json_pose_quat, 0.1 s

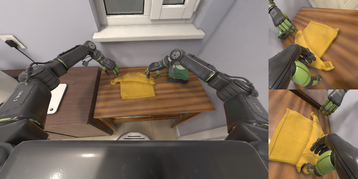R 529 -130 79, 0 1 -100, 21 98 1, 35, tips 15 22 125, 21 72 125, 4 72 125, -12 72 122, -28 74 110. L 555 170 76, 1 0 -100, 24 97 0, 43, tips 15 -18 125, 21 -75 126, 4 -76 125, -13 -76 122, -27 -78 109. Base. Head 0 57. Camera 94 0 597, 54 0 -84, 0 -100 0
{"right": {"position": [0.529, -0.130, 0.079], "rotation": [0.001, 0.104, 0.995, 0.004], "gripper": 0.035, "thumb": [0.015, 0.022, 0.125], "index": [0.021, 0.072, 0.125], "middle": [0.004, 0.072, 0.125], "ring": [-0.012, 0.072, 0.122], "little": [-0.028, 0.074, 0.110]}, "left": {"position": [0.555, 0.170, 0.076], "rotation": [0.007, 0.120, 0.993, -0.001], "gripper": 0.043, "thumb": [0.015, -0.018, 0.125], "index": [0.021, -0.075, 0.126], "middle": [0.004, -0.076, 0.125], "ring": [-0.013, -0.076, 0.122], "little": [-0.027, -0.078, 0.109]}, "base": [0.000, 0.000, 0.000], "head": [0.001, 1.002]}

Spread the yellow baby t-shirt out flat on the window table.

{"right": {"position": [0.520, -0.123, 0.081], "rotation": [0.001, 0.164, 0.986, 0.000], "thumb": [0.015, 0.021, 0.125], "little": [-0.028, 0.075, 0.110]}, "left": {"position": [0.561, 0.159, 0.080], "rotation": [0.015, 0.102, 0.995, 0.000], "gripper": 0.049, "thumb": [0.015, -0.015, 0.125], "index": [0.021, -0.079, 0.126], "middle": [0.004, -0.079, 0.125], "ring": [-0.013, -0.080, 0.122], "little": [-0.027, -0.082, 0.109]}}
